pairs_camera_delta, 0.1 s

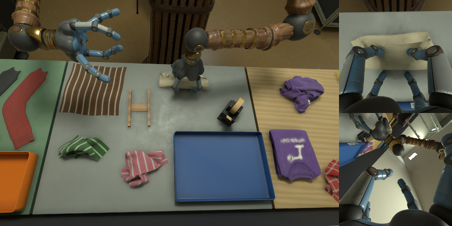R -174 -229 588, 100 2 6, 7 -38 -92, 25, tips 0 -23 179, 139 0 161, 0 22 179, -139 0 161. L 76 -151 898, -7 37 93, 71 -64 31, 90, tips 0 55 179, 54 0 178, 0 -55 179, -55 0 179. Base. Camera 800, 7 -37 -93

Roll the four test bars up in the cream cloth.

R: position x=+0 y=+0 z=+0 grip=-1 index index_x=+1 index_y=+0 index_z=-1 middle middle_x=+0 middle_y=-1 middle_z=+0 ring ring_x=-1 ring_y=+0 ring_z=-1 | L: position x=-1 y=+1 z=+4 grip=+1 thumb thumb_x=+0 thumb_y=+0 thumb_z=+0 index index_x=+0 index_y=+0 index_z=+0 middle middle_x=+0 middle_y=+0 middle_z=+0 ring ring_x=+0 ring_y=+0 ring_z=+0 | base forward=+0 left=+0 turn_left=+0.0
